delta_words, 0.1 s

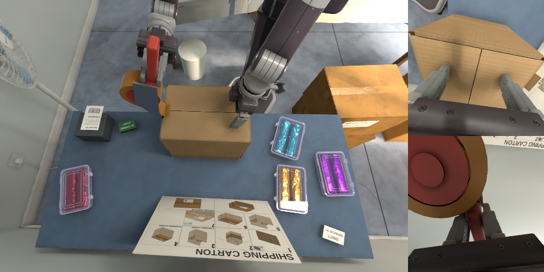R -134 390 291, -7 -1 -100, 96 26 -7, 27. L 89 572 295, -21 98 1, -4 0 -100, 93. Base. Camera 825, -2 94 34, 100 2 0

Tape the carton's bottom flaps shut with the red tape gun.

R right 20 down 5 near 2 ccw 1 tipleft 3 close 27 L down 7 away 1 tipaway 0 open 1 B500500500
